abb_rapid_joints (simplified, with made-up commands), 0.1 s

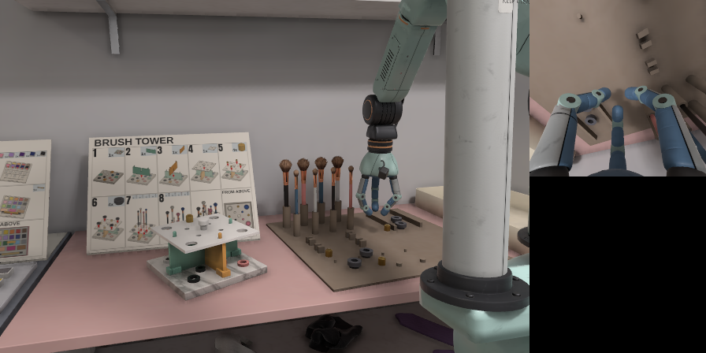R joints 2 44 94 0 35 -41, 544 -17 77, 4 0 -100, 77 64 3, 25, tips 0 -20 147, 18 10 147, -18 10 146. Torso joints 313. Base. Camera -365 461 369, 96 -20 -20, -21 -98 -2
MoveAbsJ [1.7,43.8,94.1,0.2,35.1,-41.4], v10, fine, tool0;
g_MoveTo 24.5;
Set_thumb [0.0,-20.1,146.6];
Set_index [17.9,10.2,146.8];
Set_middle [-17.6,9.9,146.3];
Set_torso [313.0];
Set_base [0.0,0.0,0.0];

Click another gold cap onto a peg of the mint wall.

MoveAbsJ [4.4,46.5,90.0,0.6,36.1,-42.3], v300, fine, tool0;
Set_thumb [0.0,-19.6,146.4];
Set_index [17.7,10.2,146.8];
Set_middle [-17.1,9.5,146.2];
Set_base [0.0,-0.1,0.0];
